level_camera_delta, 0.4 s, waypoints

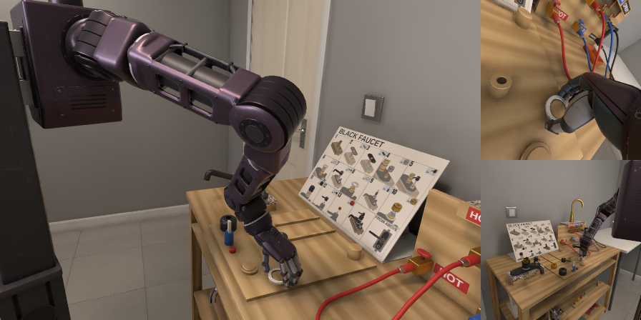R 102 448 548, 0 100 0, 87 0 -49, 48, tips 13 9 104, 17 70 105, 4 69 105, -10 70 102, -23 70 93. Base. Camera 474, 1 31 95, 100 -3 0

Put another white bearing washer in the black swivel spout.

R500500500500500500480t501522496i500490499m500494499r500495500l500497499 B500500500
